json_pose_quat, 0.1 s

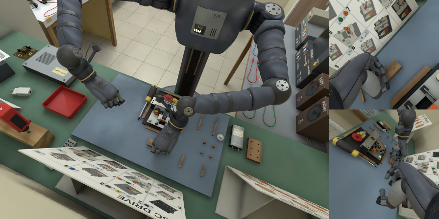R 520 -284 109, 0 0 -100, 15 99 0, 17, tips 17 25 107, 17 70 108, 6 43 74, -10 40 66, -21 39 60. L 608 -50 21, 0 0 -100, -93 38 0, 0, tips 18 -35 106, 19 -54 108, 7 -44 67, -10 -41 60, -21 -41 54. Camera 869 -32 708, -54 -6 -84, -26 96 10
{"right": {"position": [0.520, -0.284, 0.109], "rotation": [0.002, 0.076, 0.997, 0.001], "gripper": 0.017, "thumb": [0.017, 0.025, 0.107], "index": [0.017, 0.070, 0.108], "middle": [0.006, 0.043, 0.074], "ring": [-0.010, 0.040, 0.066], "little": [-0.021, 0.039, 0.060]}, "left": {"position": [0.608, -0.050, 0.021], "rotation": [0.001, 0.559, -0.829, 0.001], "gripper": 0.000, "thumb": [0.018, -0.035, 0.106], "index": [0.019, -0.054, 0.108], "middle": [0.007, -0.044, 0.067], "ring": [-0.010, -0.041, 0.060], "little": [-0.021, -0.041, 0.054]}}

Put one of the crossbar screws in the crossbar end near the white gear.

{"right": {"thumb": [0.017, 0.025, 0.106], "index": [0.017, 0.070, 0.107], "little": [-0.022, 0.040, 0.059]}, "left": {"position": [0.608, -0.050, 0.023], "rotation": [0.001, 0.560, -0.829, 0.001], "thumb": [0.018, -0.038, 0.105], "index": [0.019, -0.051, 0.106], "middle": [0.006, -0.044, 0.067], "little": [-0.021, -0.041, 0.053]}}
